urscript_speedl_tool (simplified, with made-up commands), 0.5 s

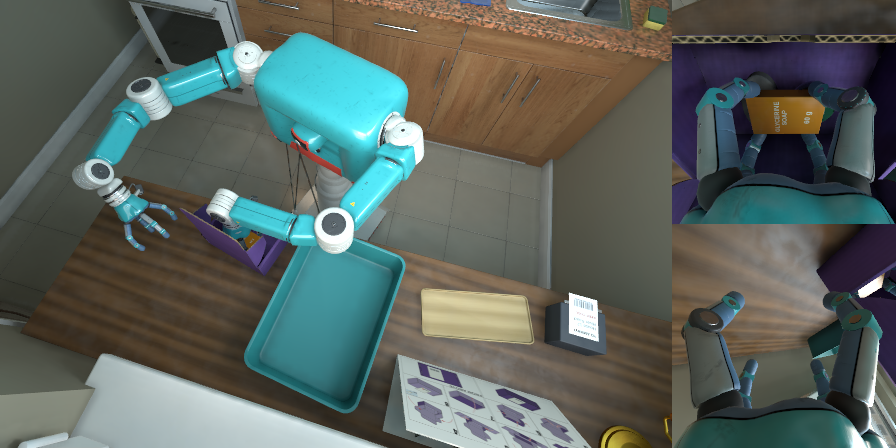R -512 870 371, 45 81 -39, 72 -58 -38, 106, tips 0 -59 123, 59 0 124, 0 60 123, -60 0 123. L -280 949 386, 0 100 0, 97 0 25, 70, tips 0 42 123, 42 0 123, 0 -41 123, -40 0 123. Base. Camera 991, 1 91 41, 100 -1 0

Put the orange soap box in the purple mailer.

right: speedl(in_tool([0.000, 0.000, 0.000, 0.00, 0.00, 0.00]), a=5)
right: rq_move(42)
right: set_thumb([0.000, 0.000, 0.000])
right: set_index([0.000, 0.000, 0.000])
right: set_middle([0.000, 0.000, 0.000])
right: set_ring([0.000, 0.000, 0.000])
left: speedl(in_tool([0.000, 0.000, 0.000, 0.00, 0.00, 0.00]), a=5)
left: rq_move(94)
left: set_thumb([0.000, 0.032, 0.004])
left: set_index([0.046, 0.000, 0.007])
left: set_middle([0.000, -0.045, 0.007])
left: set_ring([-0.045, 0.000, 0.008])
set_base([0.000, 0.000, 0.000])
